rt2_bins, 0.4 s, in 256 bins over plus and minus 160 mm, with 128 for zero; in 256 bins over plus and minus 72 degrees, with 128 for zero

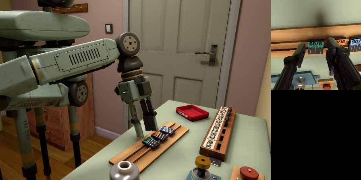R 581 -100 961, 31 -10 -95, 37 93 2, 40. Base. Camera 734 -570 1226, -35 89 -29, 93 37 1

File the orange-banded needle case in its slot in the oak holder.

0 127 126 127 127 129 132 170 128 128 128
